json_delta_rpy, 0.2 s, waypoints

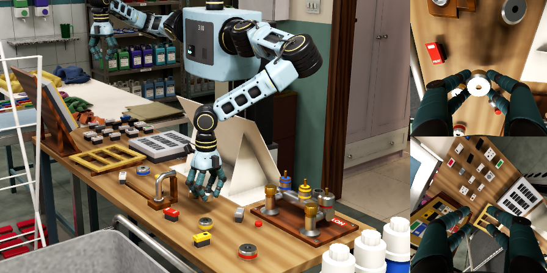R 322 -400 355, 0 0 -100, -71 71 0, 27, tips 19 -22 131, 19 22 131, -19 22 131, -19 -22 131. L 322 398 71, 0 0 -100, -98 -18 0, 25, tips 19 20 130, 19 -20 131, -19 -20 131, -19 21 130. Base. Camera 1011 1592 684, -47 -83 -31, -87 50 -1

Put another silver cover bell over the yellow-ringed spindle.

{"right": {"position": {"x": -0.1, "y": 0.3, "z": 0.2}, "thumb": {"thumb_x": 0.0, "thumb_y": -0.1, "thumb_z": 0.0}, "index": {"index_x": 0.0, "index_y": -0.1, "index_z": 0.1}, "middle": {"middle_x": 0.0, "middle_y": -0.1, "middle_z": 0.1}, "ring": {"ring_x": 0.0, "ring_y": 0.1, "ring_z": 0.1}}, "left": {"position": {"x": -49.9, "y": 63.4, "z": 42.1}, "rotation": {"roll": -0.2, "pitch": 0.4, "yaw": 25.0}, "grip": 0.09, "thumb": {"thumb_x": 0.0, "thumb_y": -9.0, "thumb_z": -3.0}, "index": {"index_x": 0.0, "index_y": 14.0, "index_z": -5.0}, "middle": {"middle_x": 0.0, "middle_y": 14.0, "middle_z": -5.0}, "ring": {"ring_x": 0.0, "ring_y": -13.0, "ring_z": -4.0}}, "base": {"forward": -0.2, "left": -0.1, "turn_left": 0.0}}
